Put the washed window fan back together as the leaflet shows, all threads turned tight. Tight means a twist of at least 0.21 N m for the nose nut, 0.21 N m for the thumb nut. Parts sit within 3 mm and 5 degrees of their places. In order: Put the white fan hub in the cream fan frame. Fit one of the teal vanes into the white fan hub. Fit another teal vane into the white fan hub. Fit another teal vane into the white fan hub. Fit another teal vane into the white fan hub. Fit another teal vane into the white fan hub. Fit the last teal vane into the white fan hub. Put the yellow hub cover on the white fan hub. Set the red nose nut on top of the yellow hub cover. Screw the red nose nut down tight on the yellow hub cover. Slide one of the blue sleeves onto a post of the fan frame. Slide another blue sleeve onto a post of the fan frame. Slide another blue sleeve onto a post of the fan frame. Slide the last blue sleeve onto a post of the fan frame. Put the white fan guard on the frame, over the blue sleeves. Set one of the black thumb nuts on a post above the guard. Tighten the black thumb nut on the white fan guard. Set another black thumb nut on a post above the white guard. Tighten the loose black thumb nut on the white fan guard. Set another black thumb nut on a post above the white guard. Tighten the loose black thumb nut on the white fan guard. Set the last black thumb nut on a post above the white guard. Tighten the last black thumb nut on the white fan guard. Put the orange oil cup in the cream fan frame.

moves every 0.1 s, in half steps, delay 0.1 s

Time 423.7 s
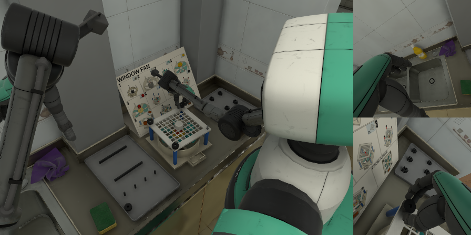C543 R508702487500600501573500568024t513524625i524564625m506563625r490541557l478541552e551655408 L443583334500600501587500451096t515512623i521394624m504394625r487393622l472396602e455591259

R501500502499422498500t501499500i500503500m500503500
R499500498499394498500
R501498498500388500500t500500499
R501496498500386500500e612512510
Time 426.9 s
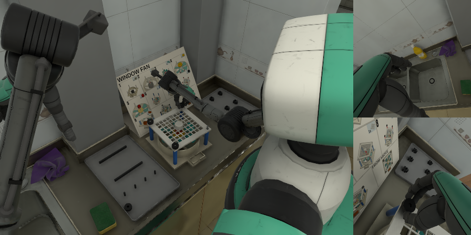C543 R508702486499600501572500569020t513527624i524563625m506562625r490542556l478542551e550655407 L443583334500600501587500451096t515512623i521394624m504394625r487393622l472396602e455591259

hold
hold
R499500502t503510498i499498499m500498499
Rt501502500i500499500m500499500
R499500502498502501500t500499500i500501500m500501500
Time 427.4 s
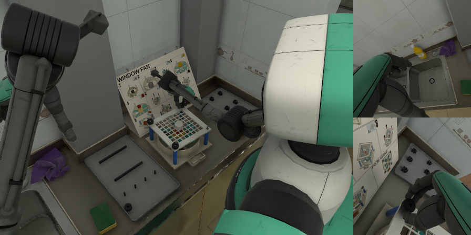C543 R508702486500600501573499569020t513527624i524563625m506563625r490542556l478542551e550655407 L443583334500600501587500451096t515512623i521394624m504394625r487393622l472396602e455591259

R499500502498494501500t500499500i500502500m500501500
R498500501499454498500t501499500i500503500m500502500
R500500500499412498500t501498500i500503500m500503500e586546487
R502498499500392500500t501497500i500503500m500504500
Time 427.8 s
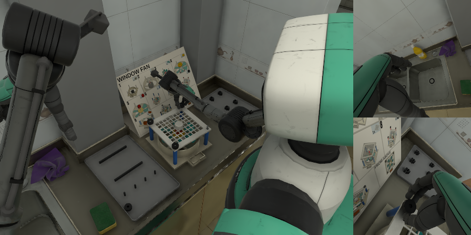C543 R507702487500600501556500583025t512524625i524566625m506564625r490542556l478542551e558660405 L443583334500600501587500451096t515512623i521394624m504394625r487393622l472396602e455591259

R501498498500388500500
R501498498502386499500i500502500m500503500r500500501l500500501
R499498498502386499500t501501500r500500503l500499504
R498498501500386500500t502502500r500499503l500499503
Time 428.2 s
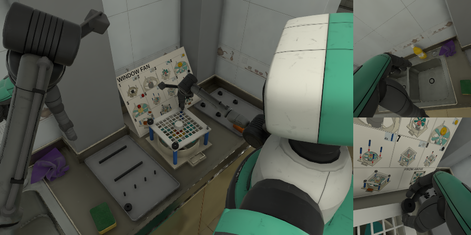C543 R508702487501600501478500598031t513522625i524569625m506569625r490542557l478542551e579663407 L444582334500600501587500451096t515512623i521394624m504394625r487393622l472396602e455591259

R498498501500386500500r500498507l501498505
R500498500500388500500l500499503
R500500500498388501500t501504500i500497500m500497500r500499506l501499505
R501498502499388502500t500506500i500495500m500495500
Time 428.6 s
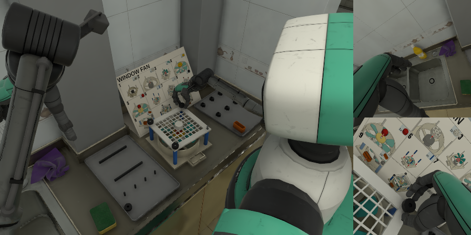C543 R508703486502600501414501551030t515524625i524569625m506569625r490540564l478539557e589654418 L444582334500600501587500451096t515512623i521394624m504394625r487393622l472396602e455591259

R499498504499396502500t500506500i500495500m500495500
R499496502499434502500t500501500i500495500m500495500
R498496501499474502500t500503499i500498499m500499499
R500498500t500510497i499497499m500497498r500500498l500500499
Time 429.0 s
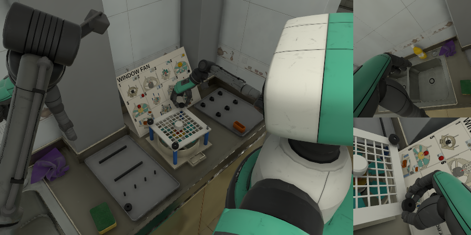C543 R508703487500600501400500495022t516527625i524564626m506564626r490540566l479539559e582648425 L443583334500600501587500451096t515512623i521394624m504394625r487393622l472396602e455591259

R502498499500508500500t500516496i499496499m500496498r500500497l500500497
R502498499500544500500t500516495i499494498m500495498
R500498500498584501500i499493498m500494498r500500497l501500497e549536462
R500496500499602502500t501515496m500493498r500500497
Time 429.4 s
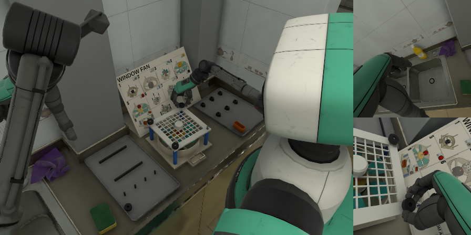C543 R508703487501600500401501514020t515529624i524564625m506564625r490540564l479539557e587651421 L444582334500600501587500451096t515512623i521394624m504394625r487393622l472396602e455591259

R500496500501606502500r500500497l501501498
R498496501500608500500r500500497l500500498
R499496502500610500500
R501498502500612500500r500501497l500500498
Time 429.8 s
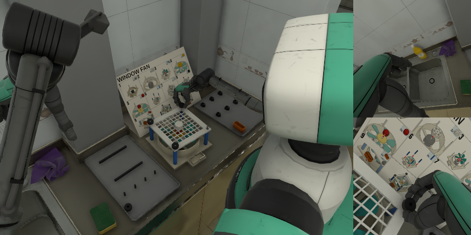C543 R508703487500600500439500579020t514529624i524564625m506564625r490540560l479540554e586660412 L444582334500600501587500451096t515512623i521394624m504394625r487393622l472396602e455591259

R501498502500614500500
R501498502500614500500
R501498502500612500500r499501498l500501499
R501500502498612499500
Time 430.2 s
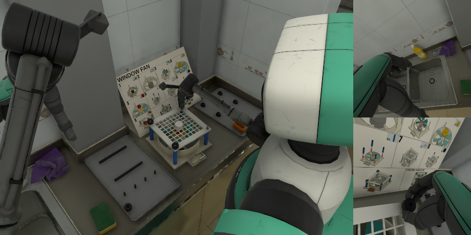C543 R508703487499600501516500599020t515528625i524563625m507563625r490541558l479540552e567662406 L443583334500600501587500451096t515512623i521394624m504394625r487393622l472396602e455591259

R501500502498610499500t502514497i499495499m500495498
R500500500499576496500t501506499i500498500m500498500r501500500
R500500500499534496500t501500500i500501500m500501500r501499501l500499501
Rt501499500i500502500m500501500
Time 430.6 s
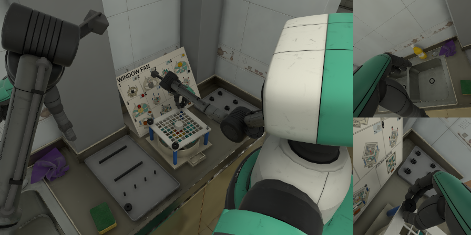C543 R508702487499600501570500571020t514527625i524563625m507563625r490541557l478541552e552656407 L443583334500600501587500451096t515512623i521394624m504394625r487393622l472396602e455591259

R502500499498498501500t501499500i500503500m500502500
R502500499498464501500t501499500i500503500m500503500
R500500500499420498500t501497500i500504500m500504500
R500500500501394498500t501497499e606544491
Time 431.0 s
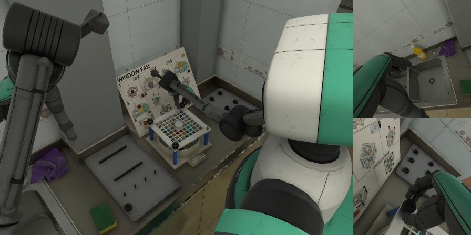C543 R508702487499600501566500575026t514525625i524566625m507566626r491540558l478540553e553657407 L443583334500600501587500451096t515512623i521394624m504394625r487393622l472396602e455591259

R501498498500386500500
R501498498500386500500t500500499m500501500r500500502l501500502
R499498498500386500500t500501500r499501504l501499503
R499498498500386500500t500502500i500501500r499500504l500499505
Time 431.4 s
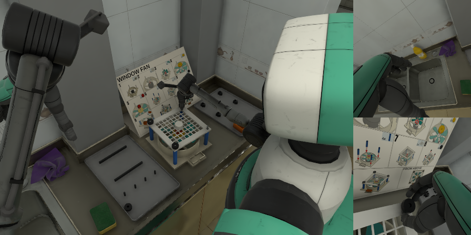C543 R508702487501600500483500599031t515522624i524568625m507569625r491540559l479540554e579662408 L444582334500600501587500451096t515512623i521394624m504394625r487393622l472396602e455591259

R499498498500386500500r500499503
R500500500501388502500r500499503l500500503
R500500500501392502500i500499500m500498500r500500504l501500502
R501498502501394502500t500504500i500495500m500495500
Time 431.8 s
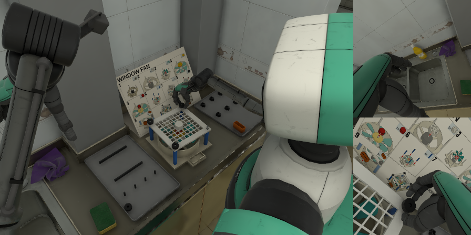C543 R508703486501600500422501563030t515524624i524569625m507569625r490540563l478539558e589656415 L443583334500600501587500451096t515512623i521394624m504394625r487393622l472396602e455591259

R501498502498392501500m500495500
R499498502499418502500t500504500i500495500m500494500
R498498501499462502500t500504500i500495500m500499500
Rt500503499i499498499m500499499
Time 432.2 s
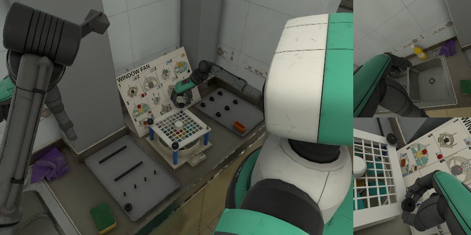C543 R508702487500600501400500496023t515526624i524565626m507564626r490540566l479539559e583647425 L443583334500600501587500451096t515512623i521394624m504394625r487393622l472396602e455591259

R501498498t501509498i499497499m500497498r500500498l500501499
R502498499500528500500t501514496i499494498m499494497r500500497l501500497
R500498500500570500500t502514496m499493497l501500497e547532469
R501498498500598500500t502514496i499493498r500500497l501500497
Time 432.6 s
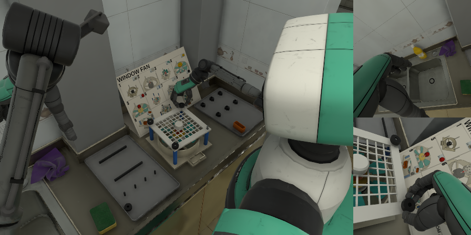C543 R508703487501600500400501507021t514528624i524564625m506563625r490540564l479539557e587650423 L443583334500600501587500451096t515512623i521394624m504394625r487393622l472396602e455591259

R499496498499606502500r500500497l500500497
R499496498501606502500t503513497i499492498m500494498
R499498498501610502500r500500497l500500498e468546449
R498498501500612500500
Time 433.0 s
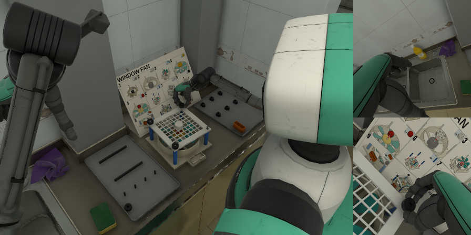C543 R508703487500600500433500574020t514529624i524564625m506563625r490540560l479539554e589658413 L444582334500600501587500451096t515512623i521394624m504394625r487393622l472396602e455591259

R498498501500612500500i498492498r500501497l500501498
R498498501500612500500
R498498501499614498500
R499500502499614498500t504514496r499501499l500501499
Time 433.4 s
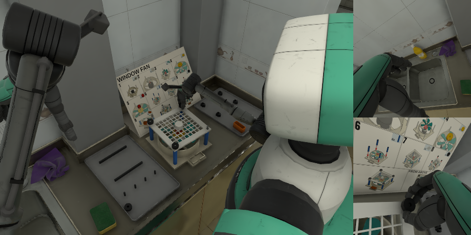C543 R508703487499600500508500600020t514528624i524564626m506563625r490541557l479540552e569662406 L444582334500600501587500451096t515512623i521394624m504394625r487393622l472396602e455591259

R499500502499612498500
R498500501499592498500
R498500501499548498500i499494498m500496499r500501499l500501499
R498498501499514498500
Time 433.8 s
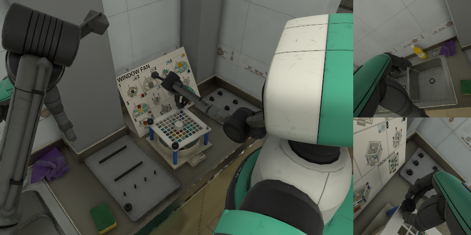C543 R508702487499600500568500573020t513527624i524563625m506562625r490541557l478541551e553656407 L443583334500600501587500451096t515512623i521394624m504394625r487393622l472396602e455591259

hold
hold
R499500502t503508498i499496499m500497499
Rt500501500i500499500m500499500
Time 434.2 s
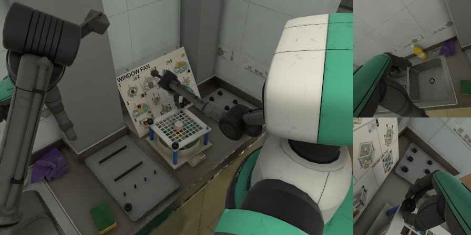C543 R508702486500600501572500569020t513527624i524563625m506563625r490542556l478542551e551655408 L444582334500600501587500451096t515512623i521394624m504394625r487393622l472396602e455591259

R501500502500502500500t500499500i500501500m500501500
R501500502500494500500t500499500i500502500m500502500
R498500501499456498500t501499500i500503500m500503500e547526496
R500500500499414498500t501498500i500503500m500503500
R502498499500392500500t501497500m500503500
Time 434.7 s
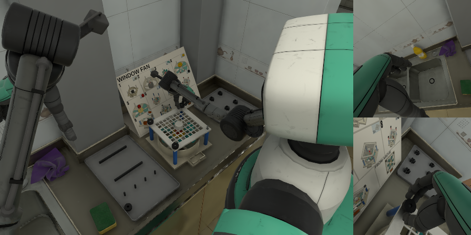C543 R508702487500600501564500577025t513525624i524565625m506565625r490542556l478542551e555657408 L443583334500600501587500451096t515512623i521394624m504394625r487393622l472396602e455591259

R502496499500386500500t500499500i500503500m500503500r500499502l500499501
R502496499502386499500t501501500r500499504l501497503
R499498498502386499500r500497504l500499504e600486526
R498498499500386500500m501501500r500499506l501499503
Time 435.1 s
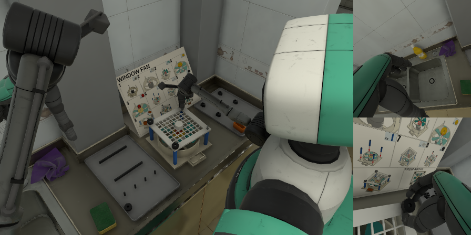C543 R508703487501600500479500598030t514524624i524569626m506569625r490541559l478540553e582662409 L444582334500600501587500451096t515512623i521394624m504394625r487393622l472396602e455591259

R500498500500386500500l501500505
R501500502501390502500
R501498502499392502500t501502500i500497500m500498500r500500503l500500504e509456550
R501496502499392502500t501505500i500494500m500495500
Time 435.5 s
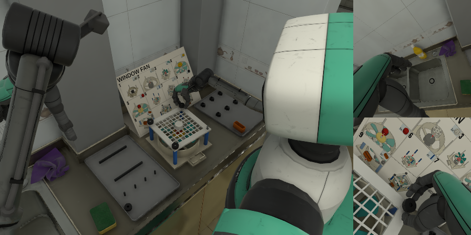C543 R508703486502600501420501560030t514524624i524569626m507569625r490540564l479539557e591655417 L444583334500600501587500451096t515512623i521394624m504394625r487393622l472396602e455591259

R501498502501396502500r500500502
R499496502501428502500t500504500i500494500m500495500
Rt500502499i500498499m500499499
R500498500t500508498i499497499m500498499r500501498l500500499
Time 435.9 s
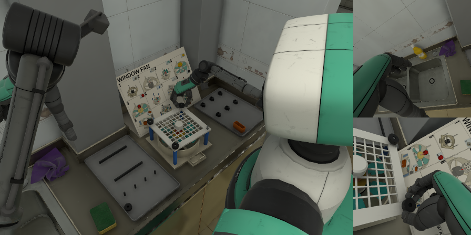C543 R508703487500600501400500493022t516526625i524564626m507564626r490540566l479539559e583647426 L443583334500600501587500451096t515512623i521394624m504394625r487393622l472396602e455591259

R502498499500504500500t500514496i499495498m500496498r500500497l501500497
R500498500500536500500t500515496i499494498m499495498r500500497
R500498500498576501500i499493498m499494498r500500497l501501497e547532467
R500496500499598502500r500500497e536548447
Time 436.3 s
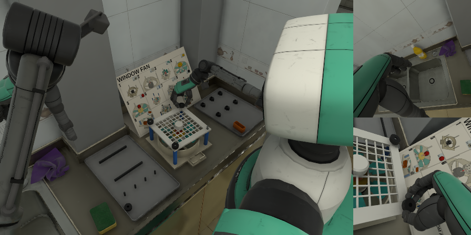C543 R508703487501600500401501511020t515528624i524564625m506564625r490540563l479539557e588650423 L443582334500600501587500451096t515512623i521394624m504394625r487393622l472396602e455591259

R500496500501604502500m500494498r500500497l500500498
R501496502500608500500i499493498r500500497l500500498
R501498502500612500500e460544449
R501498502500612500500r500501497l500501498
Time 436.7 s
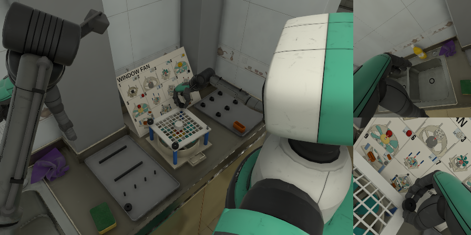C543 R508703487500600500436500577020t515529624i524564625m506564625r490540560l479540554e586660411 L443583334500600501587500451096t515512623i521394624m504394625r487393622l472396602e455591259

R501498502500612500500
R501498502500612500500
R501498502499614498500r500501499l500501498
R501500502499612498500
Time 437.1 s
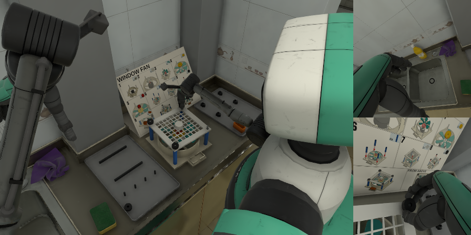C543 R508703486499600500502500600020t515528624i524563625m506564625r490541557l479541552e573663406 L443583334500600501587500451096t515512623i521394624m504394625r487393622l472396602e455591259

R501500502499612498500m500495498
R502500501499584498500t501507498i499497499m500498499l500500501
R502500501499540498500t501500500i500501500m500501500r500499500
Rt501499500i500502500m500501500
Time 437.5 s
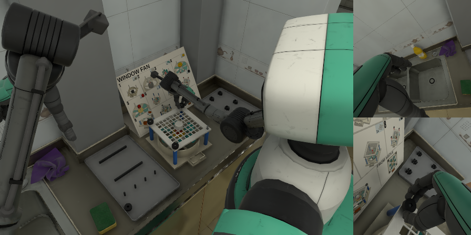C543 R507703487499600501572500570021t514527624i524563625m506564625r490542557l478542551e550655407 L443583334500600501587500451096t515512623i521394624m504394625r487393622l472396602e455591259

Rt501499500i500502500m500502500
R502500499500472500500t501499500i500503500m500503500
R500498500500428500500t501498500i500503500m500503500e574542490
R500498500501398498500
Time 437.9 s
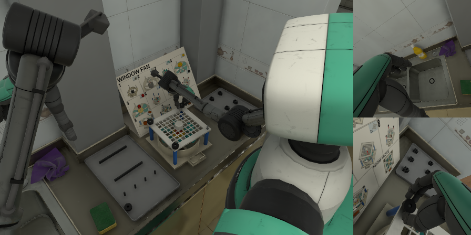C543 R508703487500600500568500574025t515525624i524565625m506566625r490541557l478542552e552656407 L443583334500600501587500451096t515512623i521394624m504394625r487393622l472396602e455591259

R501498498502388499500t500499500
R501498498500386500500
R500496500500386500500t500501500i500502500m500501500r500500503l501498503
R498498501501386502500r500499504l500499503
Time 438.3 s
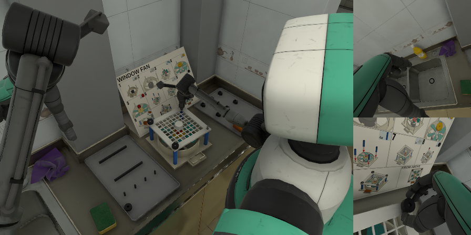C543 R508703487501600500487500599029t515523624i524567625m506568625r491541557l478542552e578663407 L444582334500600501587500451096t515512623i521394624m504394625r487393622l472396602e455591259

R498498499501386502500r500500507l501497503
R498498501501388502500l501498503
R500498500501392502500l501499503
R501498502501394502500t500505500i500496500m500496500r499500503l500501504
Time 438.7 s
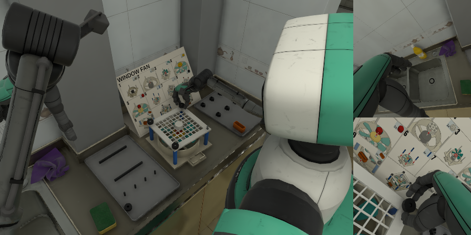C543 R508703487502600501418501558029t515524624i524569625m506569625r491540564l479538557e589655417 L443582334500600501587500451096t515512623i521394624m504394625r487393622l472396602e455591259

R501498502499394502500
R499496502499412502500i500496500r500500501
R498496501499452502500t499499500i500496500
Rt499502499i499500500
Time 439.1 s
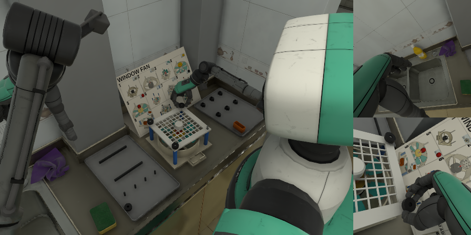C543 R508703487501600501400501499023t516527625i524566625m506566625r490540566l479539560e583648425 L444582334500600501587500451096t515512623i521394624m504394625r487393622l472396602e455591259

R500498500500500500500t499508498i499498499m500498499r500500498l500500498
R500498500500522500500t500510498r500500497
R500498500500562500500t500510498i500496499m500497499l501500497
R500498500500592500500m500497499r500500497e552538459
